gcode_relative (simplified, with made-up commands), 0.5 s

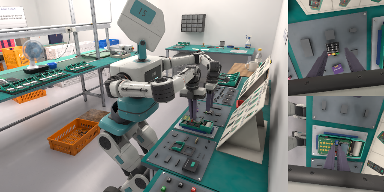R 394 -8 821, 9 0 -100, 100 -2 9, 8. L 437 190 802, 0 0 -100, -1 -100 0, 57. Base. Camera 659 -983 1361, -47 79 -39, 87 50 -3

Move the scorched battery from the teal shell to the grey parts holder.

T1 G91 G1 X-1.3 Y-73.2 Z28.8 A0.0 B0.0 C0.0 S5.2
T2 G91 G1 X-27.9 Y-101.6 Z16.8 A0.0 B0.2 C0.0 S48.6
